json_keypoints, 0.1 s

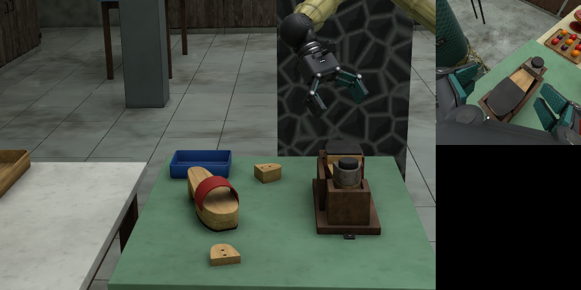R 582 -1 235, -40 58 -71, 89 42 -15, 112. Camera 930 1662 704, -3 -95 -31, -100 4 -3
{"arm": {"points": [629.2, -70.7, 320.7, 522.7, -28.8, 245.6, 640.5, 27.0, 225.4]}}

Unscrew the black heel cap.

{"arm": {"points": [626.7, -24.8, 322.4, 523.0, -2.3, 235.9, 639.8, 53.8, 211.0]}}
